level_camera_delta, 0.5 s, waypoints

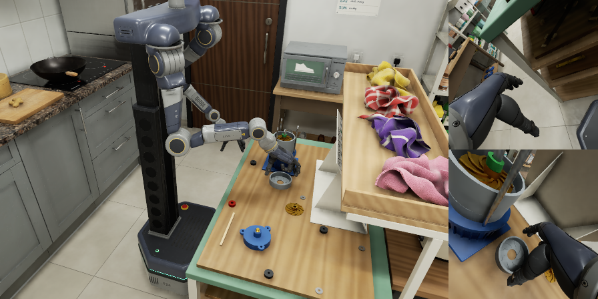R 247 788 1086, 0 100 -3, 100 0 5, 96, tips 15 -12 123, 24 106 124, 6 106 125, -10 40 66, -21 39 59. L 63 986 1573, 0 100 0, -100 0 1, 96, tips 15 12 123, 21 -106 124, 4 -106 125, -13 -107 122, -28 -104 102. Base. Camera 1655, 1 53 85, 100 -2 0

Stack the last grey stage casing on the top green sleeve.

R500527500500500500500t500500500i500499500m500500500r500500499l500500500
